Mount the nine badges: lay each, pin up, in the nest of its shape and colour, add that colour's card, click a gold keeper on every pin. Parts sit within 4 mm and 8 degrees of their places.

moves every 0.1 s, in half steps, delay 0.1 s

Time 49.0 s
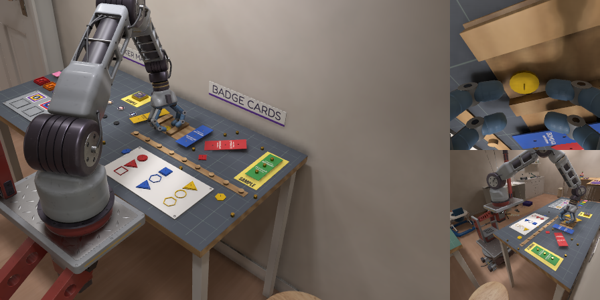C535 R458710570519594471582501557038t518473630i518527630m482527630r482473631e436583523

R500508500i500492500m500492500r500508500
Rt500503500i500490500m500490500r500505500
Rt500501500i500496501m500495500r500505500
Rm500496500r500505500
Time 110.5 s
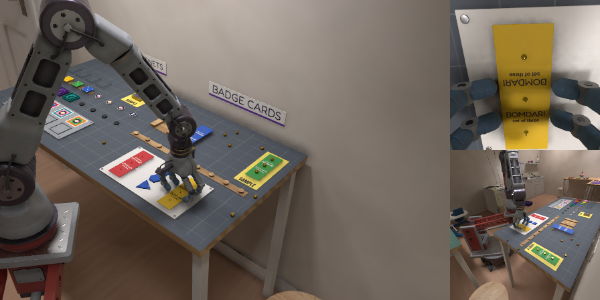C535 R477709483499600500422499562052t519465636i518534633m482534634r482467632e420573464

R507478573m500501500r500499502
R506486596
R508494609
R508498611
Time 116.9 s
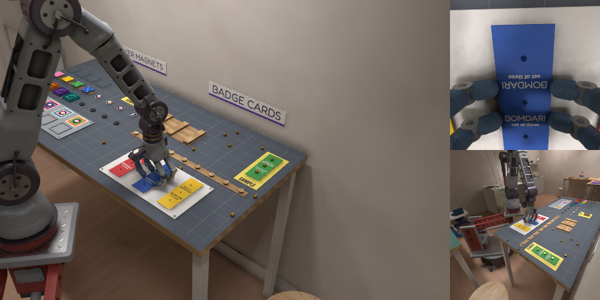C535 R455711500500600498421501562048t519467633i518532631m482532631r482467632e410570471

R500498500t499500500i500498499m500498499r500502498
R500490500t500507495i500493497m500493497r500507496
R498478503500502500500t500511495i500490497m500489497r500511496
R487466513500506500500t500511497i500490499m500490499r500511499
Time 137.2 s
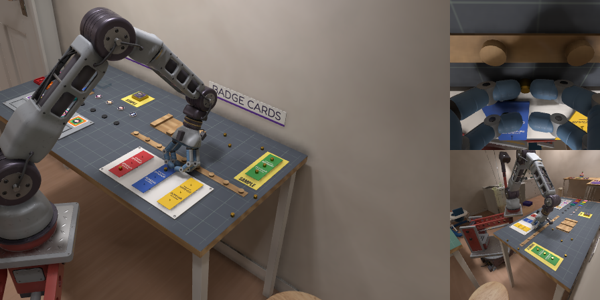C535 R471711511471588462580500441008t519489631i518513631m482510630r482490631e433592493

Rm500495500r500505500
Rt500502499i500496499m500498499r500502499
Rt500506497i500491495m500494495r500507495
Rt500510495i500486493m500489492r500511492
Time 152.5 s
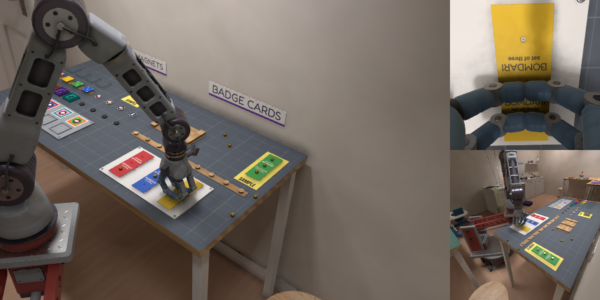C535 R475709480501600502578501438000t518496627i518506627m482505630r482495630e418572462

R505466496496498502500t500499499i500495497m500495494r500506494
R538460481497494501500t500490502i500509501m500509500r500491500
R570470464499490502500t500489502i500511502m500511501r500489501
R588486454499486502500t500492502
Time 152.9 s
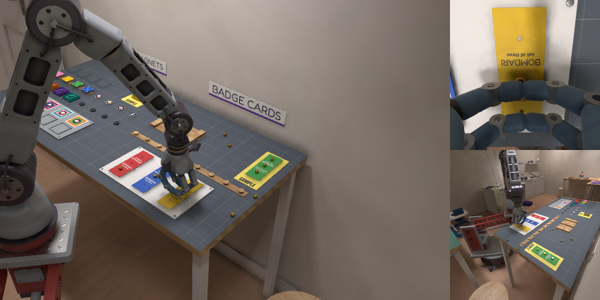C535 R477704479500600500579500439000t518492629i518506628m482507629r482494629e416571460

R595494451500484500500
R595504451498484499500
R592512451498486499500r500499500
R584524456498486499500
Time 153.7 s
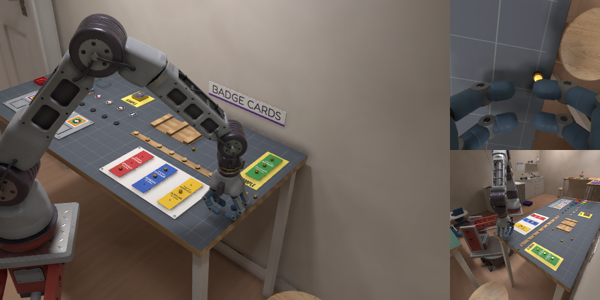C535 R512708461499600500590501455016t518484631i518516630m482516631r482484631e440584454

hold
R500500500500500500500
hold
hold
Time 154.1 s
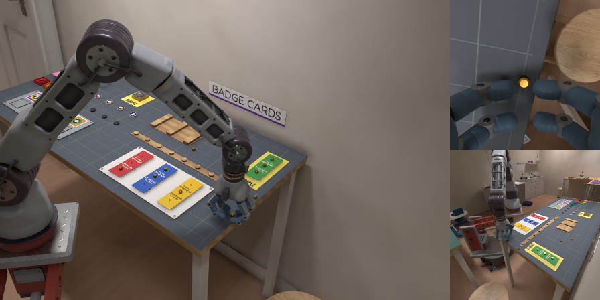C535 R515710459500600500590500457016t518484631i518516630m482516631r482484631e442586453

R499508502500490500500
R499514502497482501500
R502518501497486501500
R502516501500494500500t500502500i500498500m500498500r500502500
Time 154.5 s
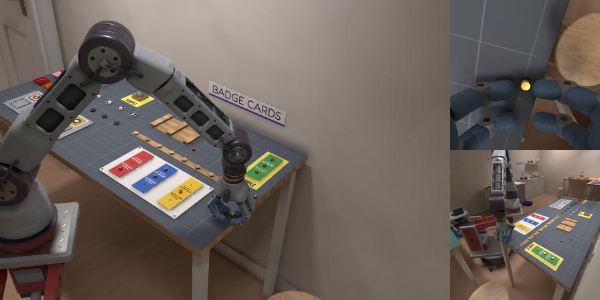C535 R514712460499600499593500464016t518484631i518516630m482516631r482484631e443587454

R500510500t500506500i500495500m500495500r500505500
R498506499r500505500
Rt500504500i500495500m500495500r500505500
Rt500498500i500501500m500495500r500505500
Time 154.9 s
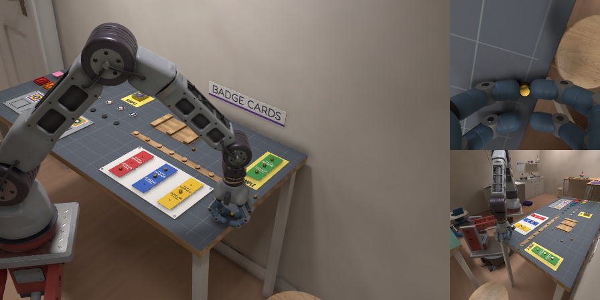C535 R515714460499600499594500465008t518488631i518513631m482512631r482488631e444588454

Rm500495500r500505500
Rm500495500r500505500
Rt500502498i500496498m500498498r500502498
Rt500507497i500490495m500493495r500507495
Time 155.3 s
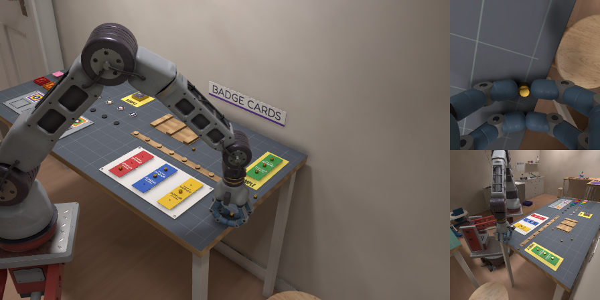C535 R514714460499600499594500465011t518486631i518514631m482507631r482493631e444588454

R500498500t500510495i500486493m500489492r500511492
R500492500i500487493m500488493r500512493
R500482500i500486493r500512493
R491472504500498500500t500508495
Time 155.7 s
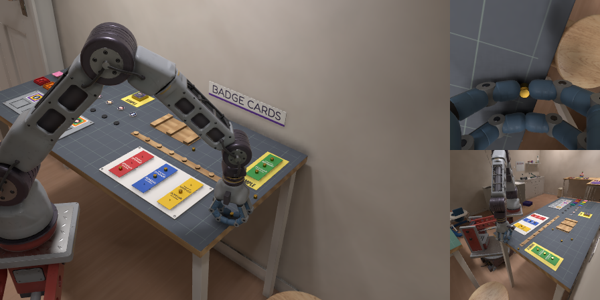C535 R514713460499600499594500465006t518489630i518511630m482505629r482495629e444588454

R475464506500494500500
R449464510500488500500
R427468515500482500500
R410480519500478500500
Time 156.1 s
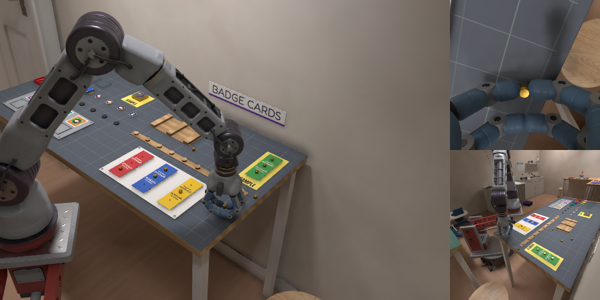C535 R507706461500600499596500471006t518489630i518511630m482505629r482495629e437582454

R405490521500476500500
R402498521502476501500
R402502521501476503500
R409506521499478502500
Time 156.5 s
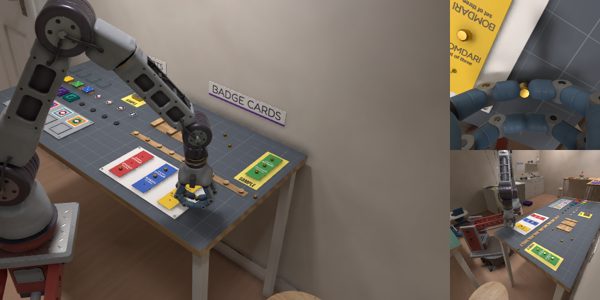C535 R487704465500600500599500488006t518489630i518511631m482505629r482495629e423573455

R421508517500480500500
R439510514502484501500
R459510510501490503500
R478506505
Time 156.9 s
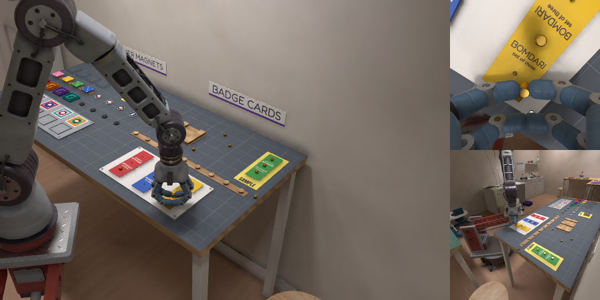C535 R472706469500600500600500501006t518489630i518511631m482505629r482495629e414569456

R492502502500498500500
hold
hold
R501500506497500501500
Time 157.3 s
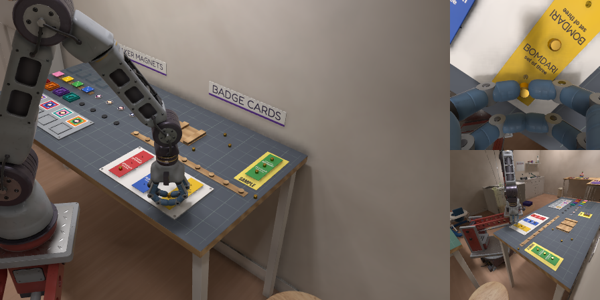C535 R470706469500600499600500503006t518489630i518511631m482505629r482495629e413569456

R503502511496500500500
R502510508496500500500
R501516503
R500518500
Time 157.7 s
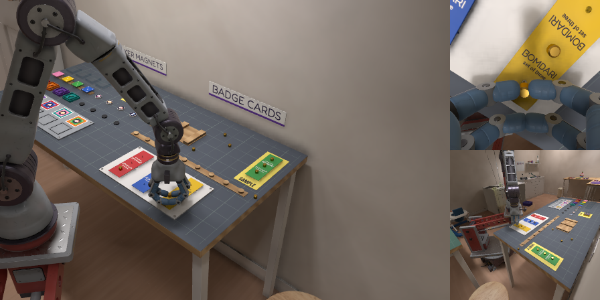C535 R470707470500600497600500503006t518489630i518511631m482505629r482495629e414569458

R500514500t500506497i500489494m500492495r500509495
R500510500t500502499i500496498m500497498r500503498
R500508500t500499500i500500501m500500501r500500501
Ri500501500m500501500r500499500
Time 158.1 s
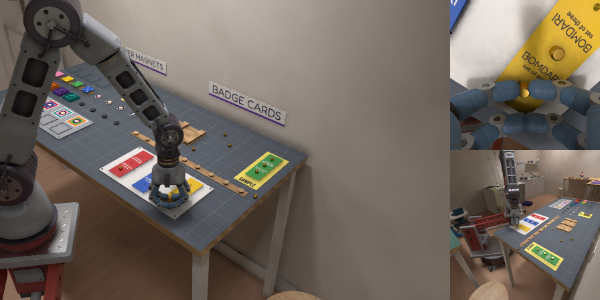C535 R470710470500600497600500503007t518488630i518511631m482506629r482494630e416570458

Rt500499500i500501500
Ri500501500m500501499r500499499
Rt500497499i500503499m500502499r500497499
Rt500496499i500504499m500503499
Rt500497500i500503500m500503500
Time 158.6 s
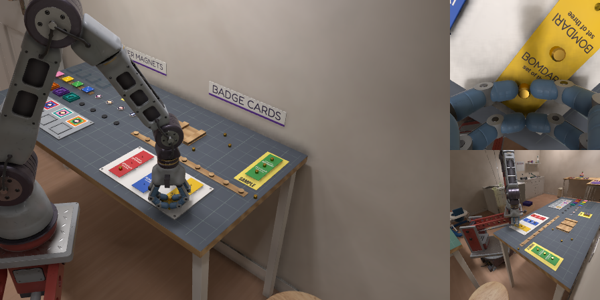C535 R470711471500600497600500503011t518486630i518513631m482508629r482492630e417571459

R500498500t500500501i500500501m500505501r500495501
R499492497504500500500t500502501i500499500
R499488497t500505500i500497500m500498501r500502501
R499486497t500507500i500495500
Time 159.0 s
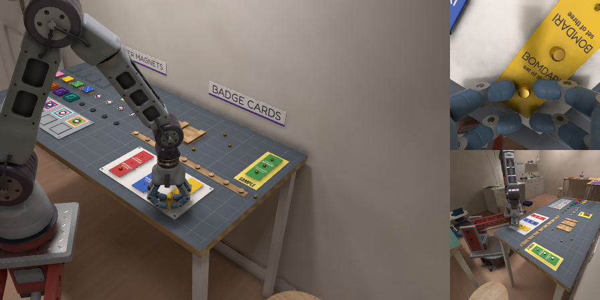C535 R470710470500600498600500503015t518484631i518515631m482512630r482488630e416570458

R500488500502500501500i500495500m500496501r500505500
Rt500504500i500495500m500496500r500505500
R500500500t500504500i500495500m500495500r500505500
R500504500i500495500
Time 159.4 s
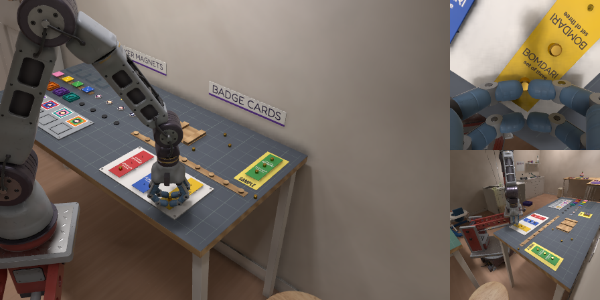C535 R470708470499600500600501503003t518491631i518510631m482509631r482492630e414569457

R500508500t500504500i500495500
R500514500t500504497i500492495m500491495r500509495
R500522500t500513490i500480485m500479483r500522483
R500528500t500519484i500471474m500470471r500531471
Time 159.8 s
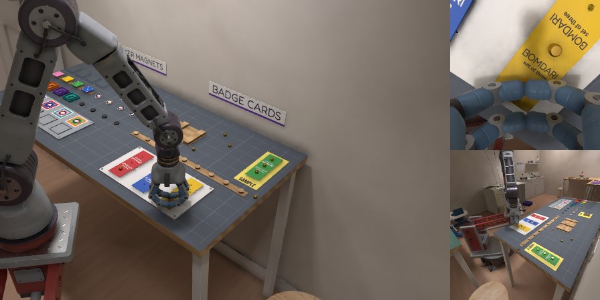C535 R470708470499600500600501503000t518494630i518506630m482506631r482494631e415570457

R498530499t500520485i500469474m500468469r500532468
Ri500470476r500531470
Ri500470477m500469471
hold
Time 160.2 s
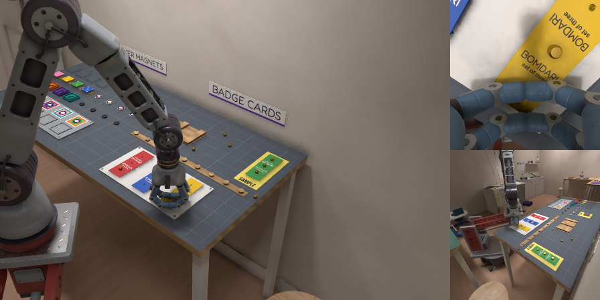C535 R470710470500600501600500503000t518496626i518506626m482505630r482496630e416570457

hold
hold
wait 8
R497516498
R497506498t500519487
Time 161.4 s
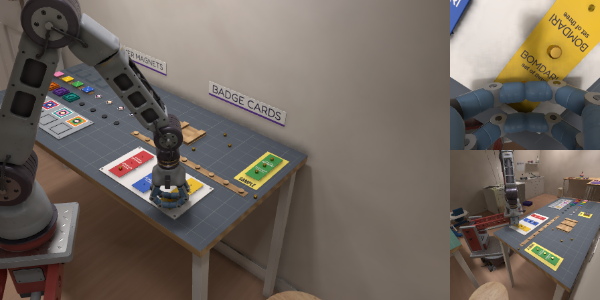C535 R470710470500600502600500503000t518496626i518506626m482505630r482496630e416570457

R498486499t500512492i500478485m500477480r500523480
R507466500496498500500t500499499i500495497m500494494r500505494
R542460505498486499500t500490502i500509501m500509500r500490500
R575470512500476500500t500489502i500511502m500511501r500489501
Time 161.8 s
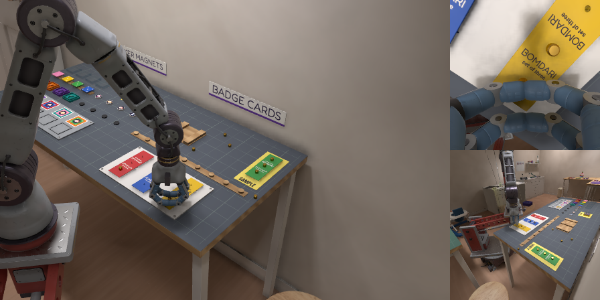C535 R471706470499600500600501503000t518495628i518505628m482505629r482495630e413569457

R598486514500470500500
R604494515498468499500
R605498516498468499500m500502501
R607500517500468500500r500499500
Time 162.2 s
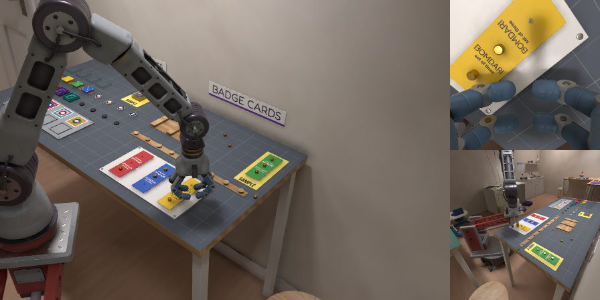C535 R489702473499600499597501523015t518484630i518515630m482516630r482485630e423573458

R605504516500468500500
R605508516501468498500
R604512518501468498500
R603518517501468498500
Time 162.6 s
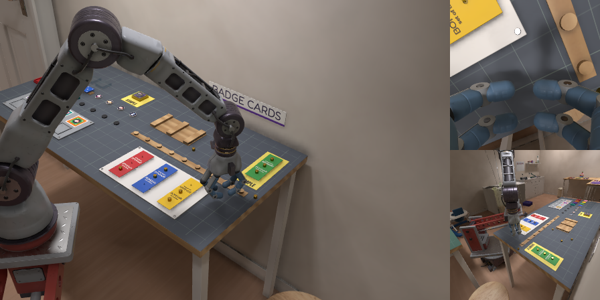C535 R511703477499600499589501545016t518484630i518516630m482516631r482484630e437583461

R594524516501470498500
R583526514501474498500
R564526511498480499500
R544524509498488499500
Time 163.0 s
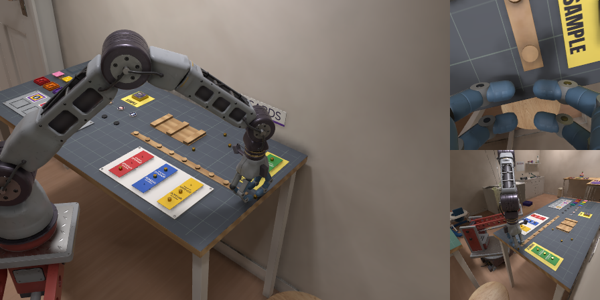C535 R531707480499600500577501563016t518484630i518516630m482516631r482484630e451596464

R521514504501494498500
hold
R500500500
hold
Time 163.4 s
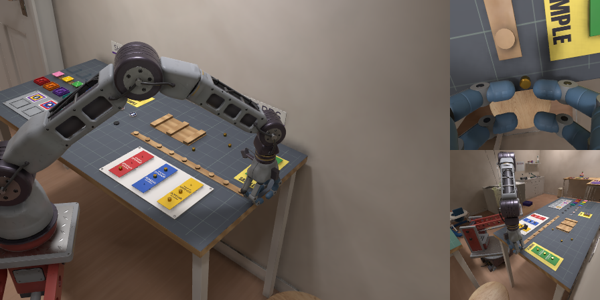C535 R537710481500600500573500568016t518484630i518516630m482516631r482484630e456602464

R500500500
hold
R500502500500504500500
R501510498500508500500
R499516497500510500500
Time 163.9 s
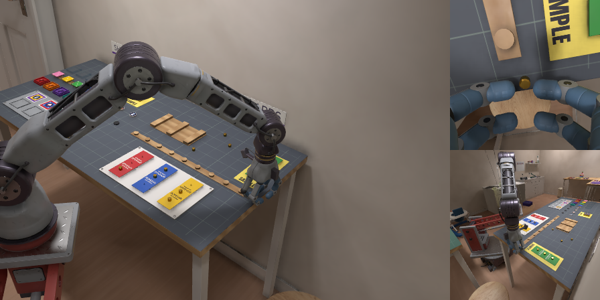C535 R537710481500600500574500567016t518484630i518516630m482516631r482484630e456602464

R498516499
R500512500t500504500i500497500m500496500r500503500
R502508501t500505500i500496500m500495500r500505500
Rt500505500i500496500m500495500
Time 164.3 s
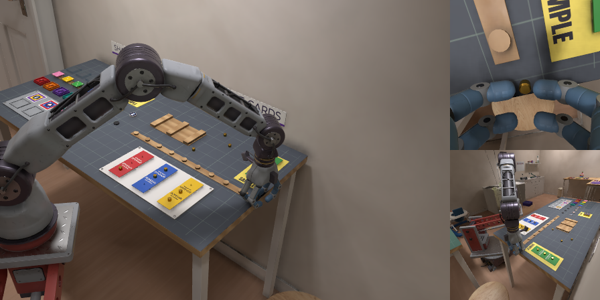C535 R537713481500600500577500564015t518484630i518515630m482516631r482485630e457603465

R500502500t500504500i500495500m500495500r500505500
Rt500498500i500501500m500495500r500505500
Ri500501500m500495500r500505500
Rm500495500r500505500
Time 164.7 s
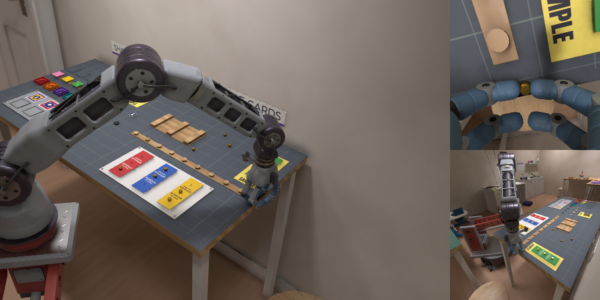C535 R537714481500600500577500564009t518488631i518513631m482509631r482491631e457603465

Rt500503499i500496498m500497498r500502498
Rt500507497i500490495m500493494r500507495
R500496500t500501500i500499500m500498499r500502500
R500486500t500502499i500498499m500497499r500503499
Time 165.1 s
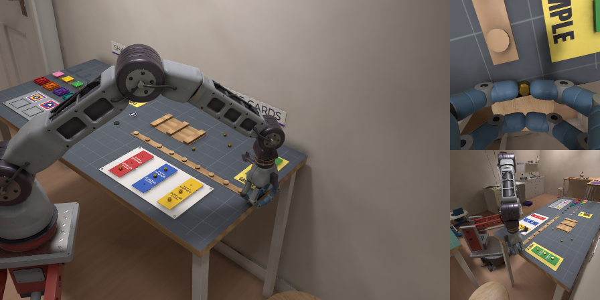C535 R537714481500600500577500564008t518488630i518512630m482506630r482494630e457603465

R492476502500498500500t500505497i500493496m500492496r500508496
R481466504500494500500t500509495i500487493m500487492r500513492
R459462510500486500500m500487492r500513492
R430466513500476500500t500508496m500486492r500513492
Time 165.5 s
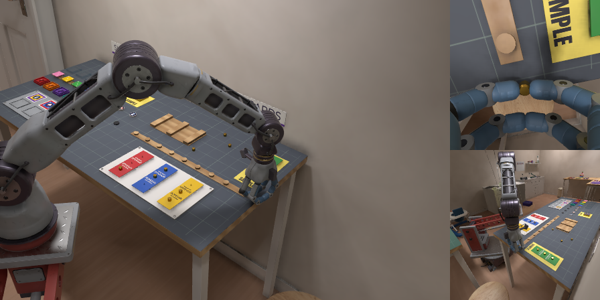C535 R535710481500600500576500565007t518489630i518512630m482506630r482494630e454600464

R410476519500470500500i500487493
R400486520499466502500
R397494521499466502500
R396498522499466502500
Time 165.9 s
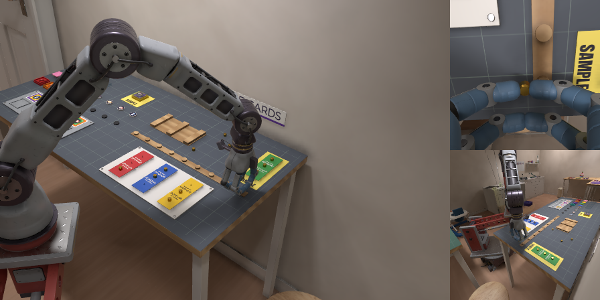C535 R518704485500600500561500579007t518489630i518512630m482505631r482494630e442588465

R400504520500466500500
R408508518500470500500
R424510516501476503500
R445510513501482503500
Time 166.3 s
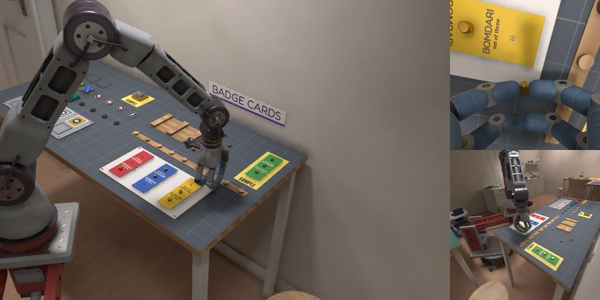C535 R497705489501600500540500592007t518489630i518512630m482505631r482494630e430579466

R464508508500488500500
R485504502500494500500
R497502501
hold
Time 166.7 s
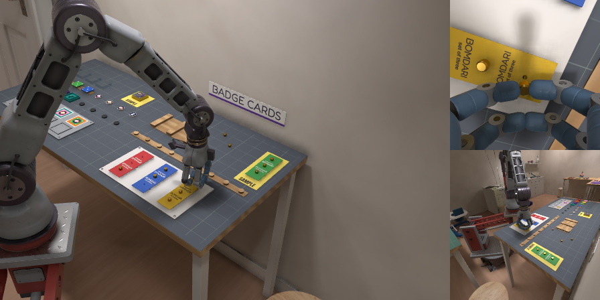C535 R489706491500600500531500595007t518489630i518512630m482505631r482494630e426576467

hold
R497510501502500501500
R496518502
R497520501503500499500
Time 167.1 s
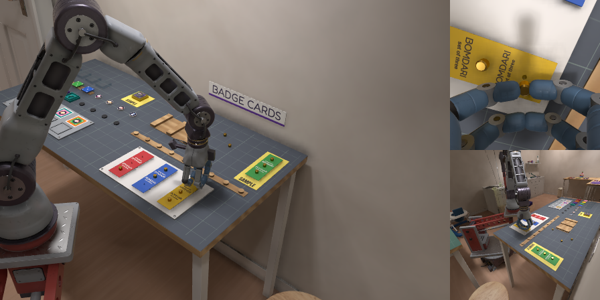C535 R489707491500600500531500595007t518489630i518512630m482505631r482494630e426577467

R500514500t500506497i500490495m500490494r500510494
R500510500t500502499i500496498m500496498r500504498
R500508500t500499500i500500501m500500501r500500501
Ri500501500m500501500r500499500
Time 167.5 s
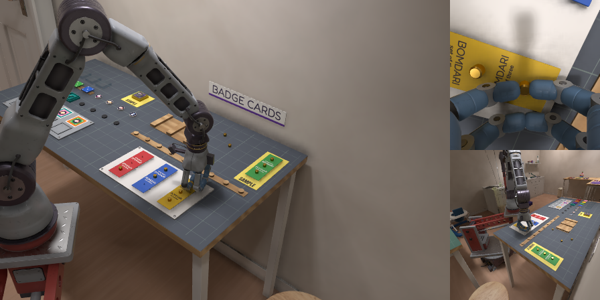C535 R488710491500600501531499595007t518489630i518512630m482505631r482494631e428578468

Rt500499500
Ri500501499m500501499r500499499
Rt500497499i500503499m500503499r500497499
Rt500496500i500504500
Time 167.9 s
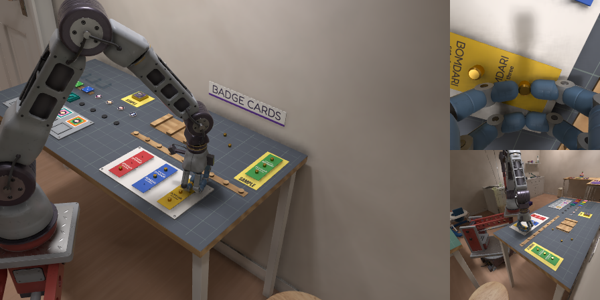C535 R488711491500600501531499595010t518487630i518513630m482507631r482492631e428578468

Rt500497500m500503500r500497500
R500498500t500500501i500501500m500505500r500495500
R500492500499500502500t500502500i500499500m500505500
R500486500t500505500i500498500m500496500r500503500
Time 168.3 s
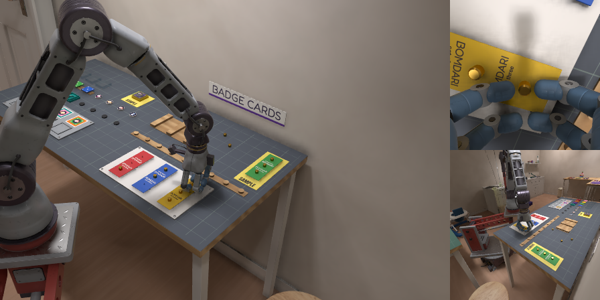C535 R488711491500600501531499595017t518484630i518517630m482511631r482489630e428578468

R500484500t500506500i500496500m500495500
R500486500i500496501
R500494500t500504500i500496501m500495500r500505500
R500502500t500503500i500495500m500496500r500505500
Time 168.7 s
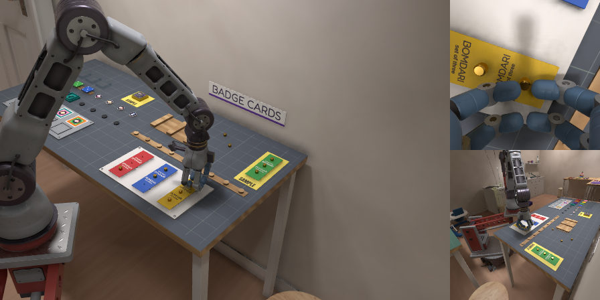C535 R488708491499600501531499595008t518490630i518513630m482508631r482491630e427577467

R500506500t500503500i500495500
R500508500t500504501i500495500
R500512500t501504500i500495500
R500520500t500505496i500490494m500488492r500512492
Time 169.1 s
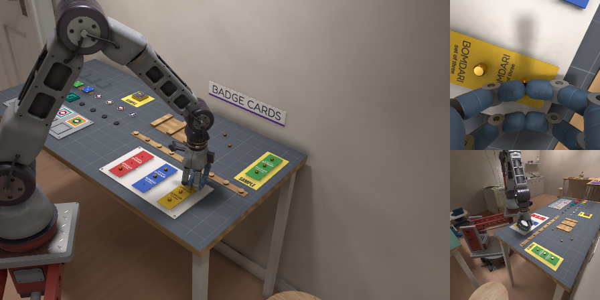C535 R488708491499600501531499595000t518494630i518508630m482507632r482493631e427577467

R499528502t500513490i500479484m500476481r500524481
R497530501t500519484i500470473m500468468r500532468
Ri500470475m500468468
R498524499t500518488i500470477m500468469
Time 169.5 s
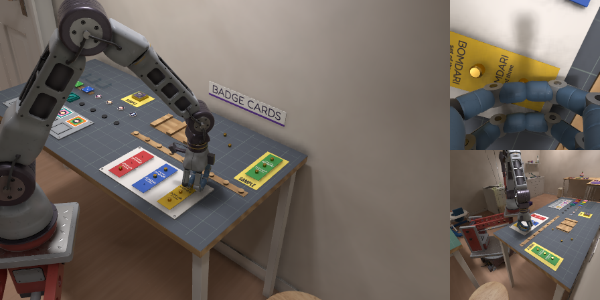C535 R489710491499600501531499595000t518496626i518507626m482505630r482495630e428578468

hold
hold
hold
R498514499
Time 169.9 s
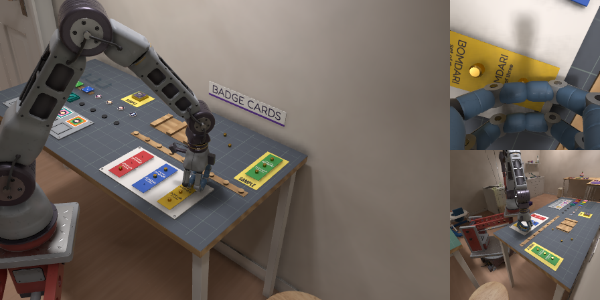C535 R489710491498600501531499595000t518496626i518507626m482505630r482495630e428578468

R498504499i500470478m500469470r500531471
R497486501t500511493i500478486m500476480r500524480
R500466504t500498500i500495497m500494494r500505494
R517460534499502497500t500489502i500509501m500509500r500491500
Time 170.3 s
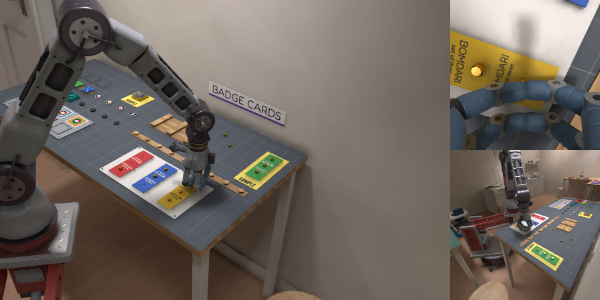C535 R488709491498600501531500595000t518496628i518506629m482505630r482495630e427578467

R534468566t500489503i500511502m500511501r500489501
R545484587500502500500
R549492592500502500500
R548500594500502500500m500502500
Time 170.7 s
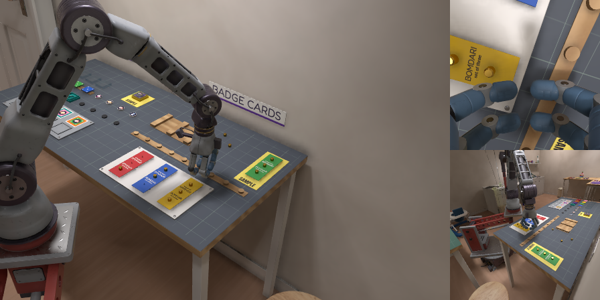C535 R494702503500600501532500595013t518485631i518514630m482514630r482486630e428579472

R548502594500502500500
R548504594500504500500
R549508595
R549512592501502498500
